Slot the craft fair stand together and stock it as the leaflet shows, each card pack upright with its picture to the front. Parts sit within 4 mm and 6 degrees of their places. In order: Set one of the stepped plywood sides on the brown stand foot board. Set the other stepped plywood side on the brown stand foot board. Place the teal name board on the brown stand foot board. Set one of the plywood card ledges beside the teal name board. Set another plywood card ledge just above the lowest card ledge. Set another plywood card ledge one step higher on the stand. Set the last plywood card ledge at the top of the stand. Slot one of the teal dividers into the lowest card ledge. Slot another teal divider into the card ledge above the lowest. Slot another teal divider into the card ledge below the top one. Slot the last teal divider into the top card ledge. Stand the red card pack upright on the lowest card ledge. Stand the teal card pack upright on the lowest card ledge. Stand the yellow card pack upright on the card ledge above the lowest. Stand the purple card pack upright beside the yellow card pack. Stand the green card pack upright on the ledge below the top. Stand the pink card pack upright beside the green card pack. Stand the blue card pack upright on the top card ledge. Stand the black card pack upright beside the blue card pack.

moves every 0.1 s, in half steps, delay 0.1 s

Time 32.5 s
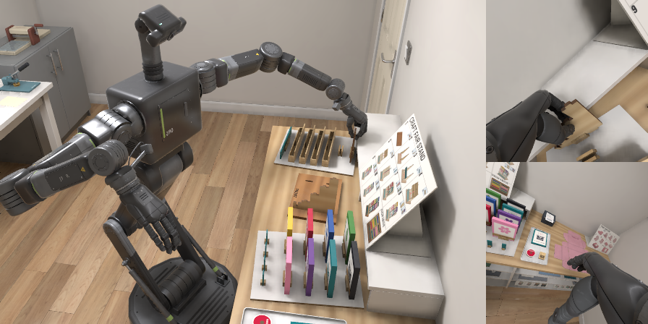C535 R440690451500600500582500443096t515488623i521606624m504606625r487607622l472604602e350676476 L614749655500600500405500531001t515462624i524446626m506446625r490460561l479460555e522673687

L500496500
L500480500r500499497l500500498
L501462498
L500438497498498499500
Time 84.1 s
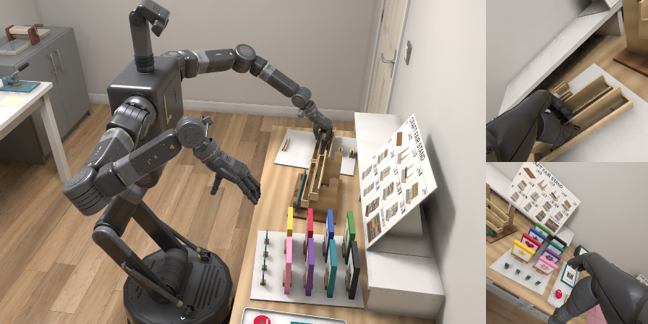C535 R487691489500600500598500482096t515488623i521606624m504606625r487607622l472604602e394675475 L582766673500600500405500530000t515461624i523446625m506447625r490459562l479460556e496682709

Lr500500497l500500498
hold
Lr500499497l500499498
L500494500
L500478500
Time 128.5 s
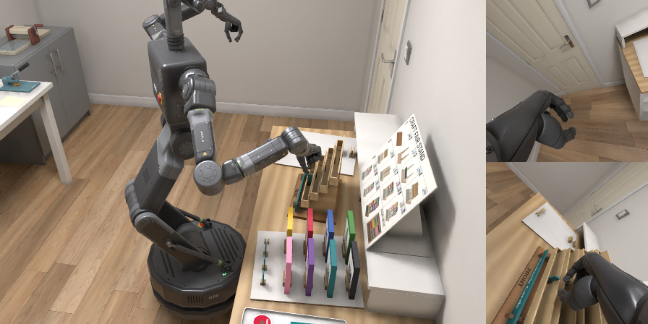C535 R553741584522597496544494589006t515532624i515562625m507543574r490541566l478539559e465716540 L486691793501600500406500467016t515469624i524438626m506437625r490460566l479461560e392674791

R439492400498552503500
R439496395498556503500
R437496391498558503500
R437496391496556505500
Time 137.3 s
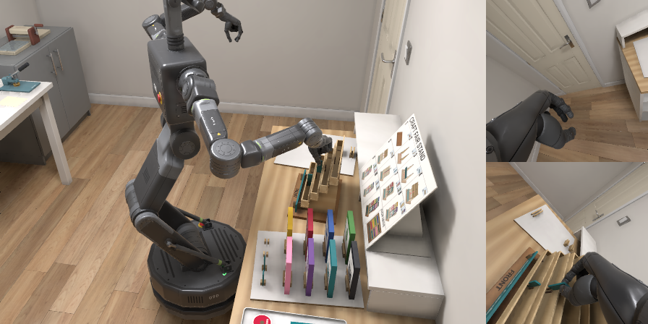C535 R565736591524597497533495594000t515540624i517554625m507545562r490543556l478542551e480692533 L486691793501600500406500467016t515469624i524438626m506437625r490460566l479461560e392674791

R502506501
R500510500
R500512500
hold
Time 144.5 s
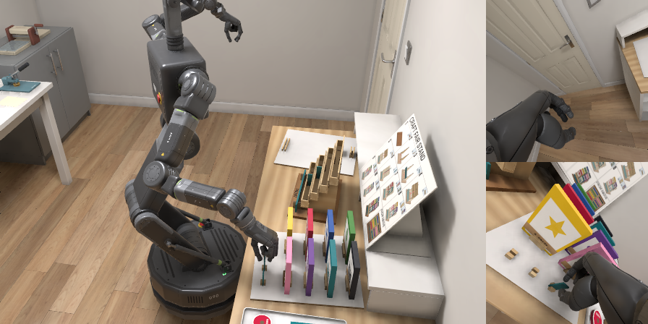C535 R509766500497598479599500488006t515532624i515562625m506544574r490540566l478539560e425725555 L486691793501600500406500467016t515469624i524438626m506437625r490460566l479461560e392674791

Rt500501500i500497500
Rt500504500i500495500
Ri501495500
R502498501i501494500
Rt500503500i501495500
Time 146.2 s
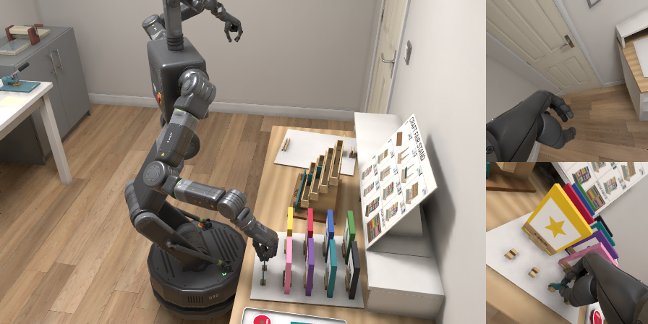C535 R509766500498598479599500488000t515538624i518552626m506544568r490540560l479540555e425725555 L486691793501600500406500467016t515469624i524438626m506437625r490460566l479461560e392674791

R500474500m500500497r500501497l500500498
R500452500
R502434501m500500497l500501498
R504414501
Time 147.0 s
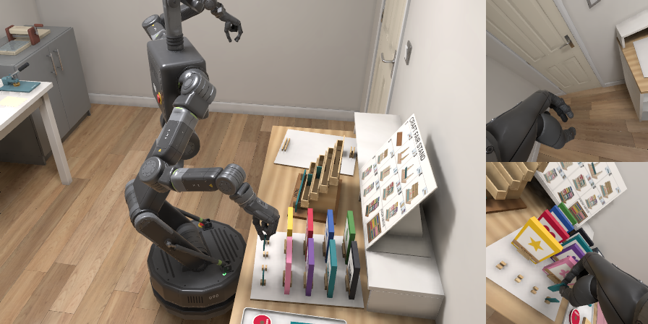C535 R510740501498598479600500490000t515538624i517552626m506545562r490542556l478541551e424717549 L486691793501600500406500467016t515469624i524438626m506437625r490460566l479461560e392674791

R547438565501472498500
R556458576501466498500
R561472585501464498500
R567478594501460498500
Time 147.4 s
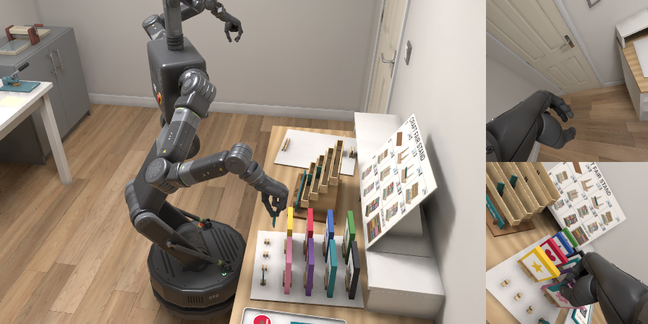C535 R519728514503598479600499510000t515538624i517552626m506545562r490543556l478542550e430716545 L486691793500600500406500467016t515469624i524438626m506437625r490460566l479461560e392674791

R571480600501458498500
R572480601501456498500
R573480604501454498500
R573480604502454497500
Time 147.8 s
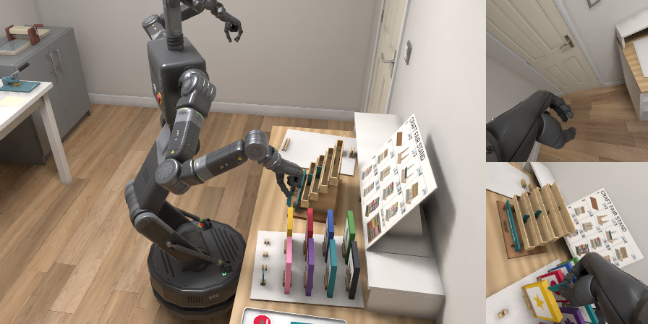C535 R532725534510598481593498538000t515538624i517552626m506545562r490543556l478542550e439714541 L486691793501600500406500467016t515469624i524438626m506437625r490460566l479461560e392674791

R573480604502454497500
R574480602502456497500
R574480602501456498500
R574480602504456498500e583446475
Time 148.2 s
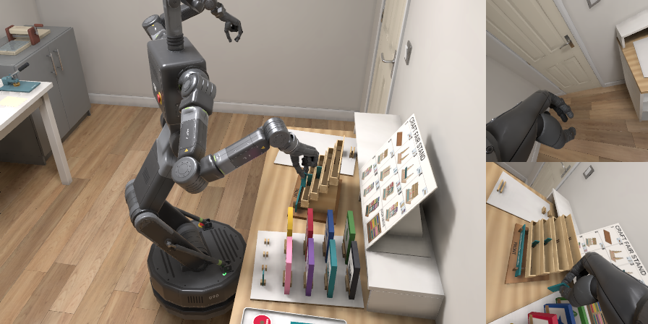C535 R547721555517598486576496565000t515538624i517552626m506545562r490543556l478542550e452709536 L486691793501600500406500467016t515469624i524438626m506437625r490460566l479461560e392674791

R573480599504456498500
R570480597504458498500
R566482592502460497500
R563492586502462497500
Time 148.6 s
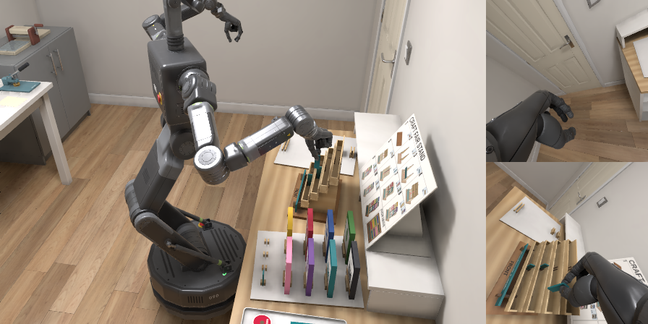C535 R560717575520598493554495584000t515538624i517552626m506545562r490543556l478542550e470697532 L486691793501600500406500467016t515469624i524438626m506437625r490460566l479461560e392674791

R559502581504464498500
R546518562503474500500
R526538529501486498500
R508540506
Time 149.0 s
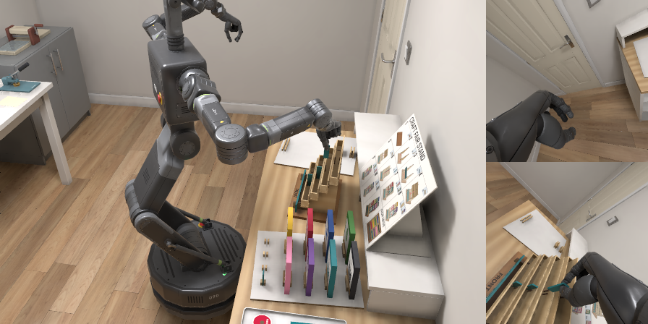C535 R570719589521598498535494594000t515538624i517552626m506545562r490543556l478542550e485678532 L487691793500600500406500467016t515469624i524438626m506437625r490460566l479461560e392674791

R501524498
hold
hold
hold
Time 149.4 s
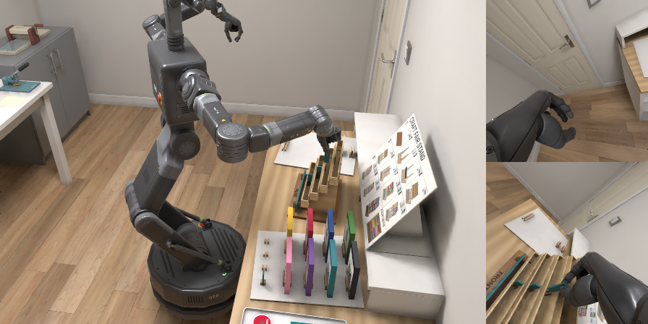C535 R570723589522598499534493594000t515538624i517552626m506545562r490543556l478542550e486677532 L486691793501600500406500467016t515469624i524438626m506437625r490460566l479461560e392674791

R508508499506502499500
R512516497510502497500
R509516494
R505506496
R503500500501500498500
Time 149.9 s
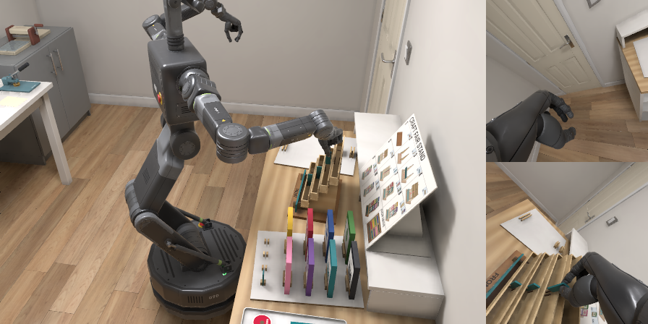C535 R572726589523597503535489593000t515538624i517552626m506545562r490543556l478542550e486678532 L486691793500600500406500467016t515469624i524438626m506437625r490460566l479461560e392674791

hold
hold
hold
R502500501
hold
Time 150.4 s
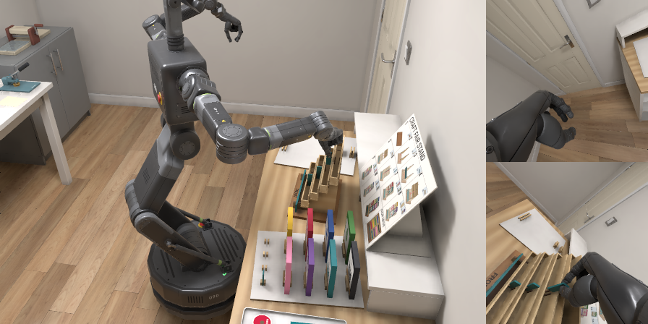C535 R572726589524597504534488593000t515538624i517552626m506545562r490543556l478542550e485678532 L486691793500600500406500467016t515469624i524438626m506437625r490460566l479461560e392674791

R502502501
R500504500
R500508500
R500512500
R502512501
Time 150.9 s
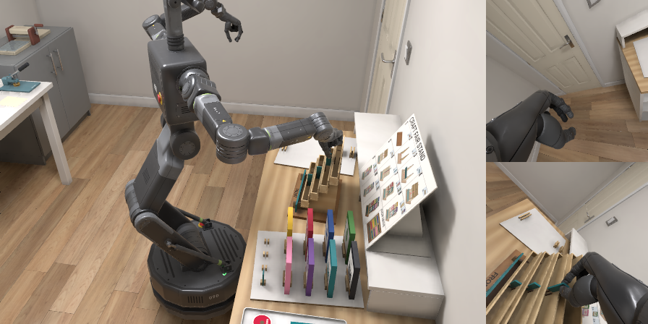C535 R572727589524597504534488593000t515538624i517552626m506545562r490543556l478542550e485678532 L486691793501600500406500467016t515469624i524438626m506437625r490460566l479461560e392674791

hold
hold
hold
R500506500
R500514500
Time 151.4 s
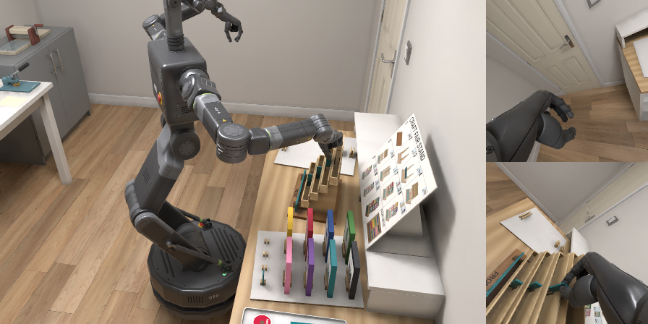C535 R572728589524597503534488593000t515538624i517552626m506545562r490543556l478542550e486678532 L486691793500600500406500467016t515469624i524438626m506437625r490460566l479461560e392674791

R500518500
R502516501
R502516501
R500516500
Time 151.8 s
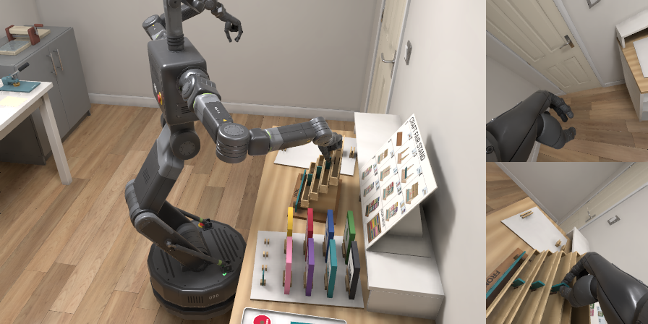C535 R572731589524597504534488593000t515538624i517552626m506545562r490543556l478542550e486677533 L486691793501600500406500467016t515469624i524438626m506437625r490460566l479461560e392674791

R500510500
hold
Rt503511497
hold
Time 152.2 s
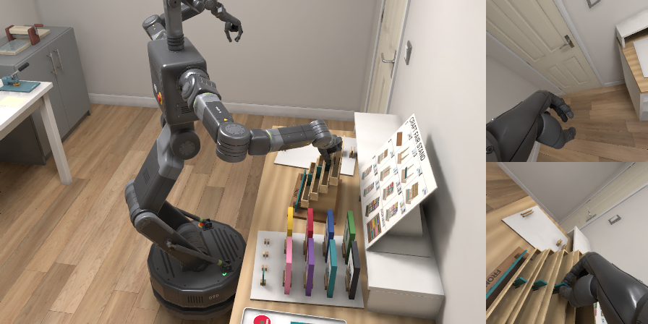C535 R572733589524597504534488593000t515538624i517552626m506545562r490543556l478542550e486677533 L486691793501600500406500467016t515469624i524438626m506437625r490460566l479461560e392674791

hold
Rt502505498i501494498
Rt500500499i500499500
Rt500499500i500501500
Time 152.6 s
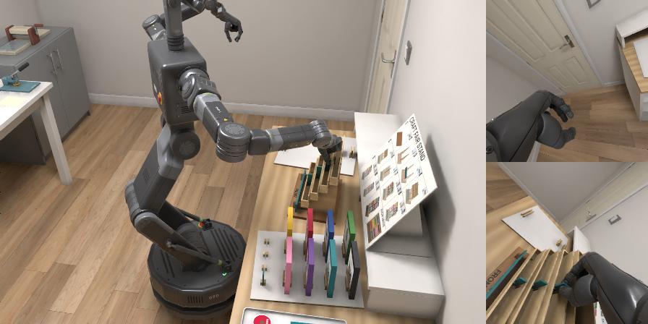C535 R572733589524597504534488593000t515538624i517552626m506545562r490543556l478542550e486677533 L486691793501600500406500467016t515469624i524438626m506437625r490460566l479461560e392674791

Rt500498500i500501500
R502500501t500498500i500502499
Rt500498500i499505500
Rt500494500i498516500m500499504r500498504l500498503
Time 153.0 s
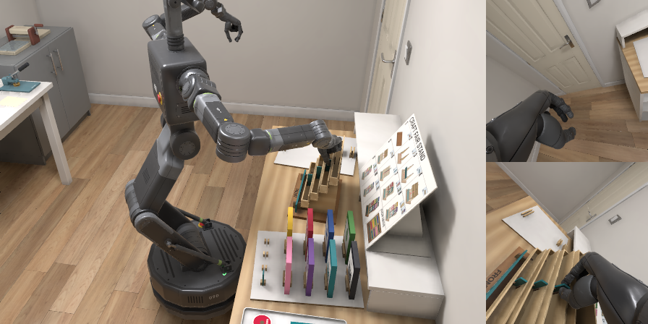C535 R572734589524597504534488593000t515535624i517552626m506545562r490543556l478542550e486677533 L486691793500600500406500467016t515469624i524438626m506437625r490460566l479461560e392674791

Rt501493500i498518499m500499506l500499503
Rt501496500i499511499m500500506r500498507l501498506
Rt500501500i500501499m500500505r500500504l501499503
Ri500496500m500500502r500500504l501498503
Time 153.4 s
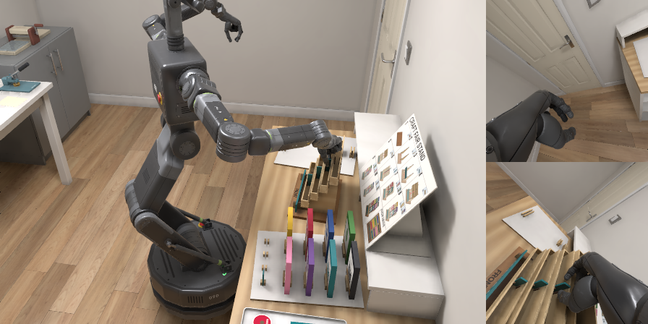C535 R572734589524597504534488593011t515529624i515567625m506544568r490541561l478540555e486677533 L486691793500600500406500467016t515469624i524438626m506437625r490460566l479461560e392674791

Ri500495500m500500502r500500502l501499503
Rm500500502r500500502
Rr500500502l500500502
Rm500500502
R502496501m500500502r500499501
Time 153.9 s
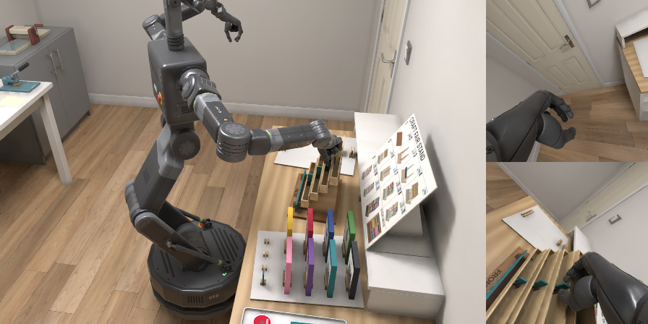C535 R572734589524597504534488593006t515531624i515562626m506544572r490541565l479539559e486677533 L486691793500600500406500467016t515469624i524438626m506437625r490460566l479461560e392674791

R502478501m500500502r500499501
R502454501m500500502e497500498
R502426501
R500404500
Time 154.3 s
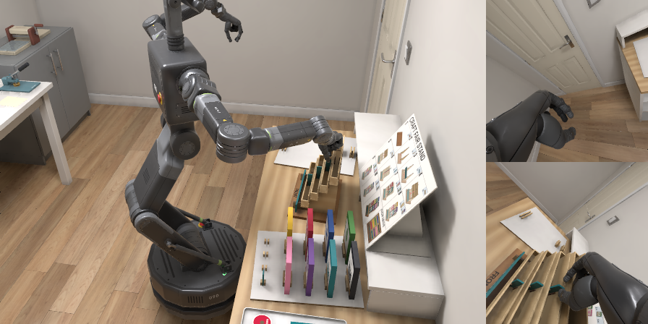C535 R572728589524597504534488593006t515532624i515562626m506544574r490540566l479539559e486677532 L487691793501600500406500467016t515469624i524438626m506437625r490460566l479461560e392674791

R502384501l500500501
R502380501
R502392501
R500420503
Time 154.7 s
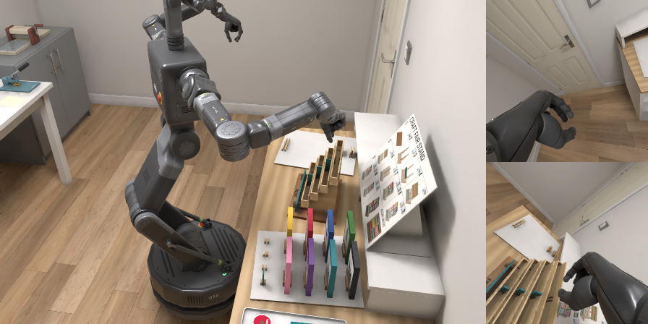C535 R572706589524597504534488593006t515532624i515562626m506544574r490540566l479539560e486676533 L486691793501600500406500467016t515469624i524438626m506437625r490460566l479461560e392674791

R502456501499500502500
R502482501
hold
hold
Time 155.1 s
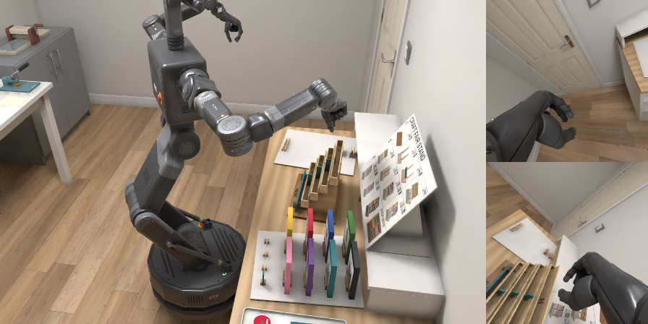C535 R572698589523597503535489593006t515532624i515562626m506544574r490540566l479539560e488672533 L486691793500600500406500467016t515469624i524438626m506437625r490460566l479461560e392674791

hold
B499498493
B498493481
B497488467
B496484455
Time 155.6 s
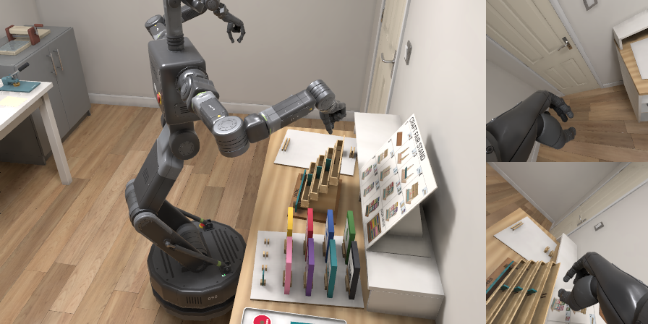C535 R570698584523597502538489592006t515532624i515562626m506544574r490540566l478539560e485672531 L491691790501600499405500470016t515469624i524438626m506437625r490460566l479461560e395674791

B495480444
B494477435
B493475427
B492474423
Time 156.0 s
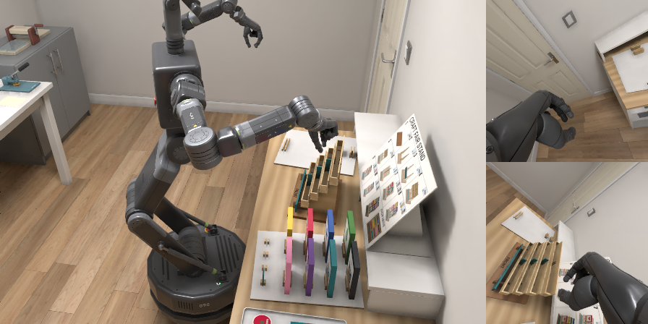C535 R556698553523597498553489584006t515532624i515562626m506544574r490540566l478539560e465672517 L513691769500600500401500487016t515469624i524438626m506437625r490460566l479461560e416674788

B492473421
B492473421
B492474426
B493475431
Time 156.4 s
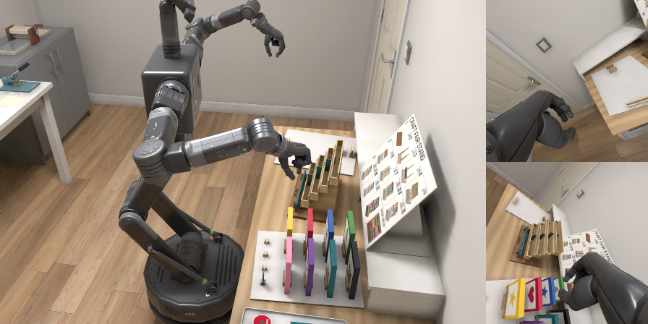C535 R528698517523597493570489570006t515532624i515562626m506544574r490540566l478539560e433672502 L535691738500600500400500509016t515469624i524438626m506437625r490460566l479461560e445674778

B494479440
B495482449
B496487461
B498491475
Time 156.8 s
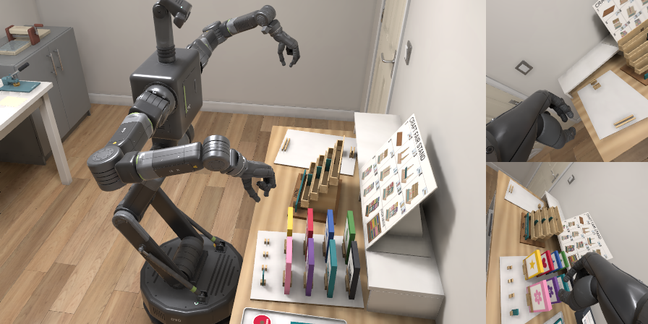C535 R503698494521597490581488558006t515532624i515562626m506544574r490540566l479539560e404672496 L546690711500600500403500526016t515469624i524438626m506437625r490460566l479461560e466674765

B499496488
hold
hold
hold
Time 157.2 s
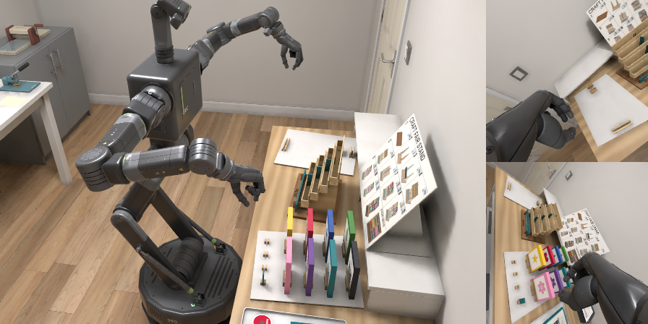C535 R498698491521597489583488555006t515532624i515562626m506544574r490540566l479539560e397672495 L548691706500600500404500529016t515469624i524438626m506437625r490460566l479461560e471674761

hold
hold
hold
hold
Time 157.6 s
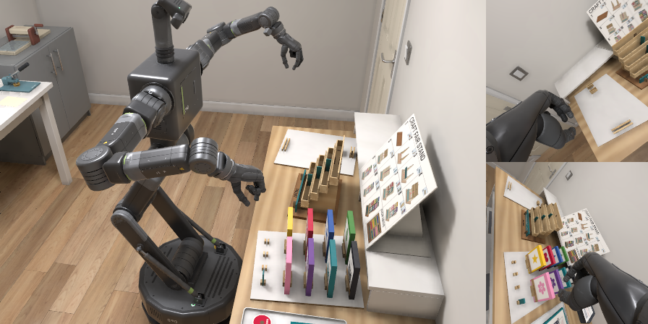C535 R498698491521597489583489555006t515532624i515562626m506544574r490540566l479539560e397672495 L548691706500600500404500529016t515469624i524438626m506437625r490460566l479461560e471674761

R500498497500502500500
R496498495502506501500
R494500491503508502500
R494502488504510505500
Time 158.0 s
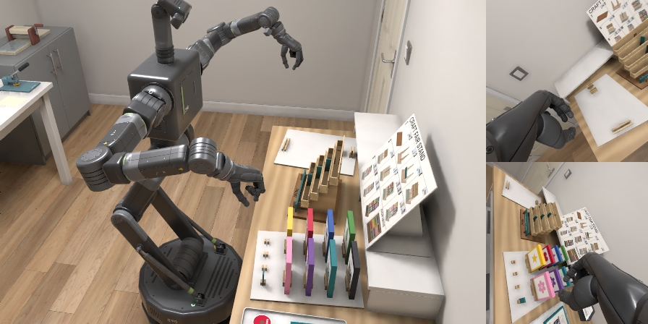C535 R498698490520597489584489553006t515532624i515562626m506544574r490540566l479539560e397673495 L548691706500600500404500529016t515469624i524438626m506437625r490460566l479461560e471674761

R492502484504512505500
R492500484504516505500e500518500 Le500498500
R492502484506518505500e502524501
R493502482508520506500e504524501
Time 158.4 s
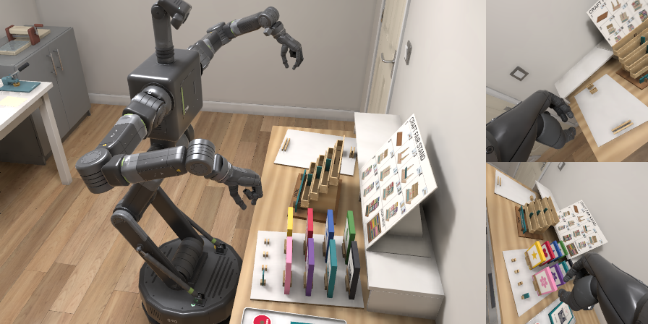C535 R496699487516598490589490545006t515532624i515562626m506544574r490540566l479539560e397674495 L548691706500600500404501529016t515469624i524438626m506437625r490460566l479461560e471674761

R495502484507522508500e504520501
R499502484507522508500e510522500 Le498500499
R502502487507522508500e513526500
R506502489508524506500e518526499
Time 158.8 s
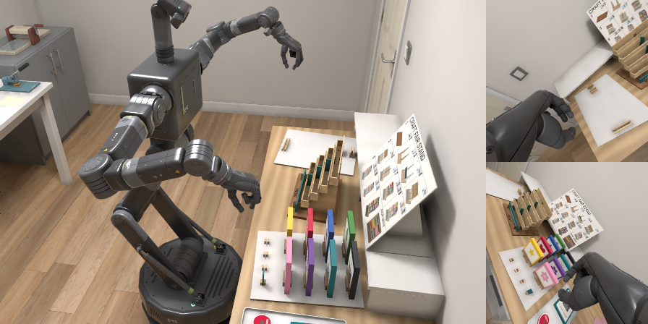C535 R495699484510599493595492531006t515532624i515562626m506544574r490540566l479539560e398679495 L548691706500600500404500529016t515469624i524438626m506437625r490460566l479461560e470673761

R509496492508524506500e521522498
R515496494508522506500e528514496
R518492496505522506500e531512495
R520490497505522506500e534508495
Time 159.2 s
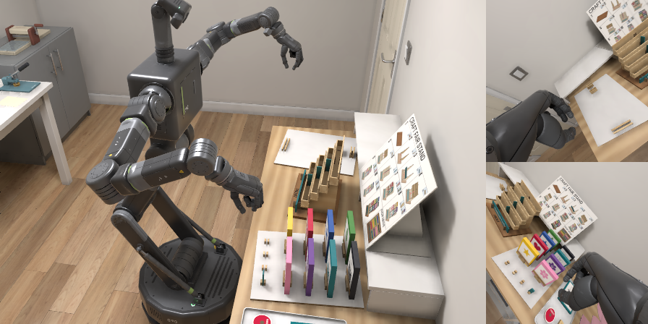C535 R496699483505600498599495515006t515532624i515562626m506544574r490540566l479539560e402683495 L548691706500600500404500529016t515469624i524438626m506437625r490460566l479461560e470674761

R523486499505520504500
R524484501503520502500
R524482501502518504500e534504498
R523480502502516504500e532494497
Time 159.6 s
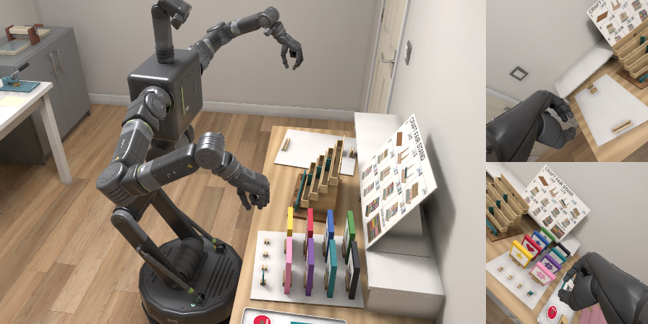C535 R501696483502600500600498501006t515532624i515562626m506544574r490540566l479539560e409685494 L548691706500600500404500529016t515469624i524438626m506437625r490460566l479461560e471674761

R522478501500516503500e527492497
R518480503499514502500e524494498
R516482502500512500500e521496498
R513484502500508500500e516496499
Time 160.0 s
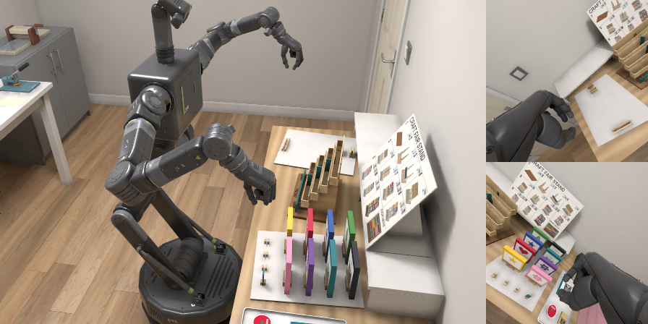C535 R504692483500600500600500491006t515532624i515562626m506544574r490540566l479539560e415684494 L548691706500600500404500529016t515469624i524438626m506437625r490460566l479461560e470673761

R509488502500508500500e513498500
R504490501e506496499
hold
hold
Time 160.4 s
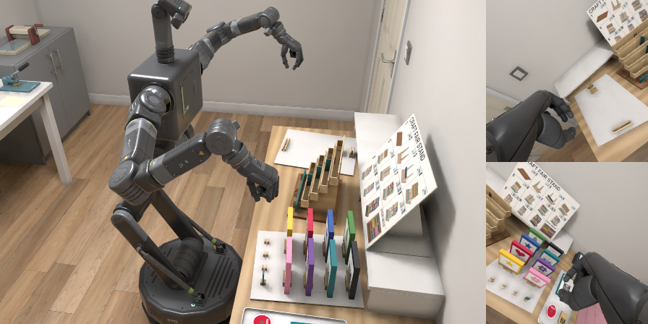C535 R506691484500600501599500486006t515532624i515562626m506544574r490540566l479539560e417684494 L548691706500600500404500529016t515469624i524438626m506437625r490460566l479461560e470674761

R500498500
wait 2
R500512500496500502500
R502530501492500501500
R502562501490500500500
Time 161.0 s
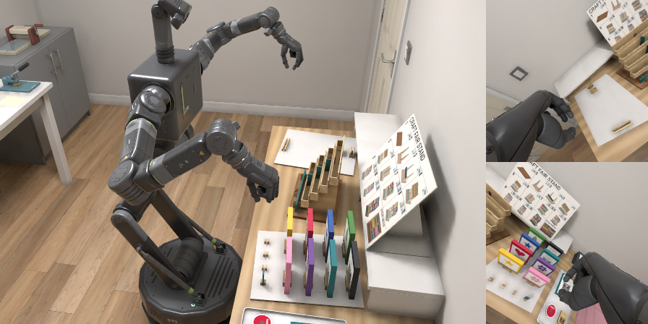C535 R506692483499600499599500486006t515532624i515562626m506544574r490540566l479539560e417684494 L548691706500600500404500529016t515469624i524438626m506437625r490460566l479461560e471674761

R500590500490500500500
R499612502489500502500
R499622502489500502500
R500628503489500502500
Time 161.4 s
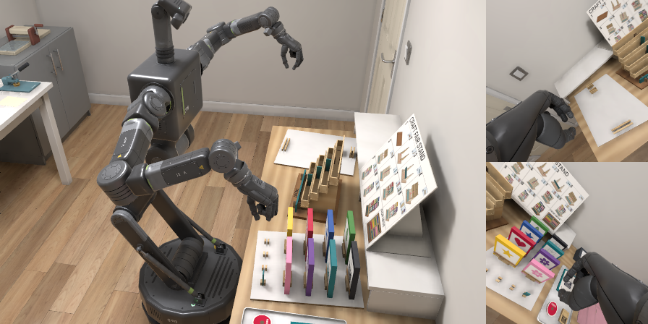C535 R506710483499600491599500486006t515532624i515562626m506544574r490540566l479539560e409684494 L548691706500600500404500529016t515469624i524438626m506437625r490460566l479461560e471674761

R500626500489500502500
R502620501489500502500
R502612501489500502500
R502608501490500500500
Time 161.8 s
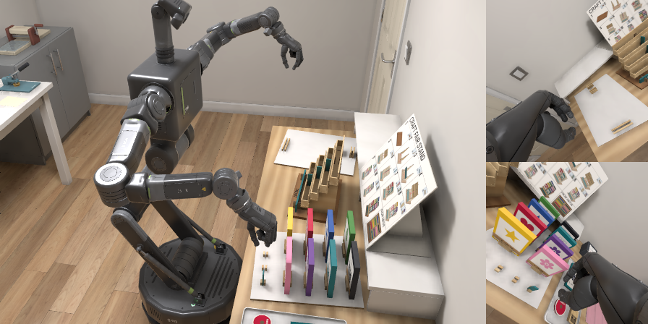C535 R506735483497599484599500486006t515532624i515562626m506544574r490540566l479539560e405686495 L548691706500600500404500529016t515469624i524438626m506437625r490460566l479461560e471674761

R500602500492500501500
R500588500494500501500
R500568500
R500538500
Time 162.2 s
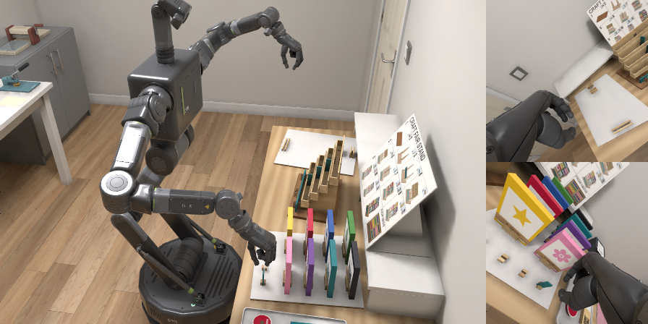C535 R506754483497598479599500486006t515532624i515562626m506544574r490540566l479539560e406694497 L548691706500600500404500529016t515469624i524438626m506437625r490460566l479461560e471674761

hold
R500500500
hold
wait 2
R505508504
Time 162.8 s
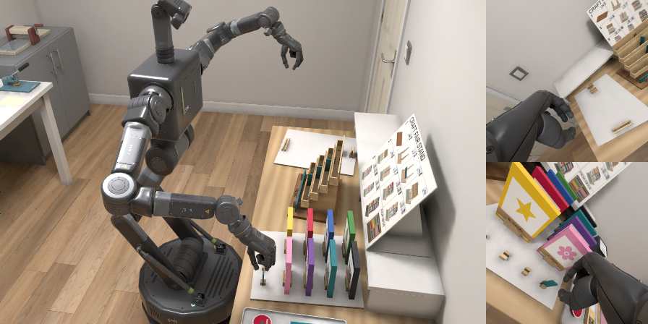C535 R506757483497598479599500486006t515532624i515562626m506544574r490540566l479539560e406696497 L548691706500600500404500529016t515469624i524438626m506437625r490460566l479461560e471674761

R510520507500498500500
R510528510
R507528508500498500500
R503528502500498500500
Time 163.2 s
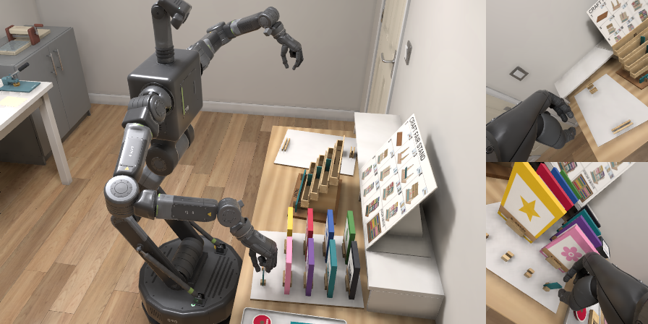C535 R507761485497598479599500487006t515532624i515562626m506544574r490540566l479539560e408699498 L548691706500600500404500529016t515469624i524438626m506437625r490460566l479461560e471674761

R502526501
R500518500
R500506500
hold
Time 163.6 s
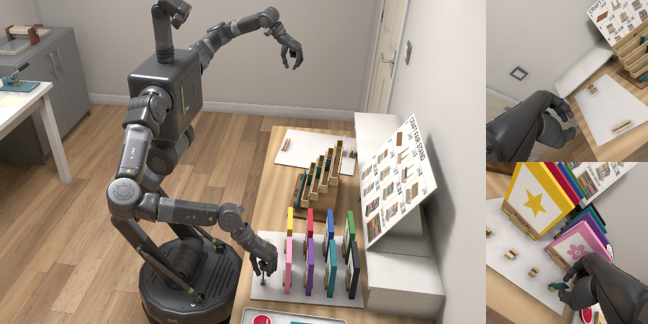C535 R507766485497598479599500488006t515532624i515562626m506544574r490540566l479539560e408702499 L548691706500600500404500529016t515469624i524438626m506437625r490460566l479461560e471674761

Rt500502500i500497500
Rt500504500i501495500
Rt500504500i501495500
Rt500504500i501494500
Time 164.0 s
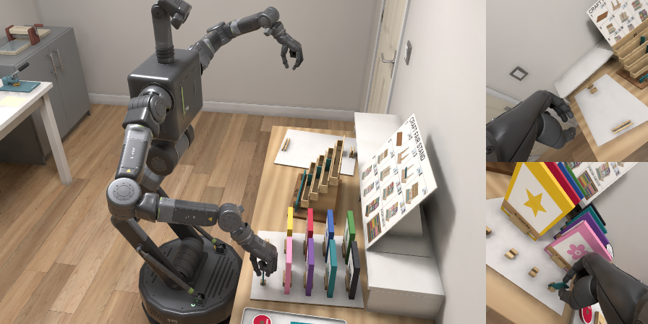C535 R507766485497598479599500488002t515534624i516559626m506544574r490540566l479539560e408702499 L548691706500600500404500529016t515469624i524438626m506437625r490460566l479461560e471674761

Rt500504500i500495500
Rt500504500i500494500
Rt500504500
Rt500502499
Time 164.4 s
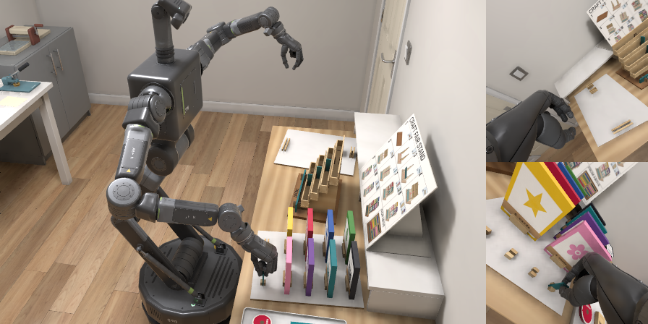C535 R507766485497598479599500488000t515537625i516554626m506544574r490540566l479539560e408702499 L548691706500600500404500529016t515469624i524438626m506437625r490460566l479461560e471674761

Rt501506498i502493497m500500498r500500498l500501498
Rt501510496i502488495m500500497r500500497l501500497
Rt501511496m500500497l501501497
Rt501512496m500500497r500500497l501501497
